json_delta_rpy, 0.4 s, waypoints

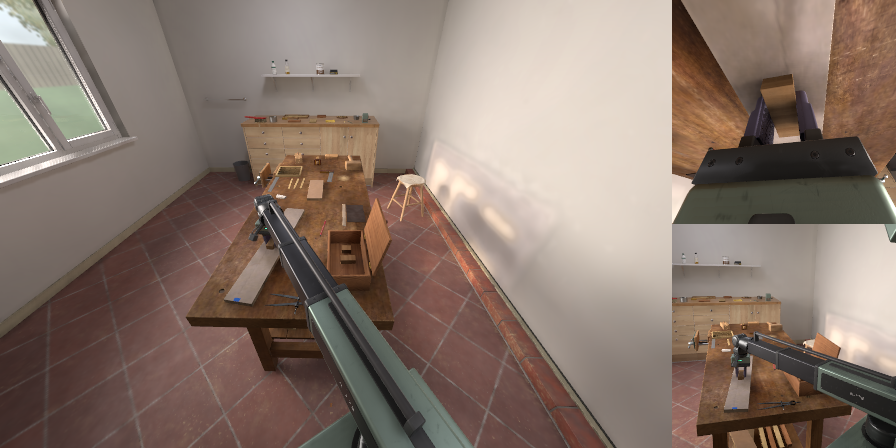R 820 15 34, 0 0 -100, 62 79 0, 29. Base. Camera 33 128 645, 72 -39 -57, -47 -88 0

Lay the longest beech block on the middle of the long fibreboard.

{"arm": {"position": {"x": 0.0, "y": -0.1, "z": 0.1}, "grip": 0.59}}
